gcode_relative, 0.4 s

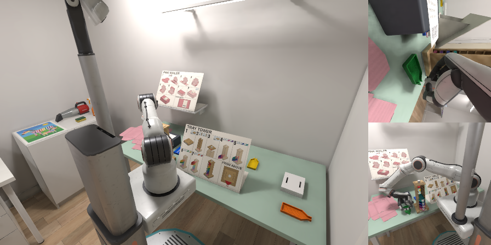R 284 415 845, -73 -14 -67, 18 -98 1, 4, tips 25 48 154, 26 82 156, 9 64 89, -15 60 80, -31 59 73. Base. Camera -308 -504 1561, 66 62 -42, 66 -75 -5

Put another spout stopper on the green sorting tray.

G91 G1 X-3.8 Y-2.9 Z-12.2 A-0.1 B0.1 C4.8 S0.0
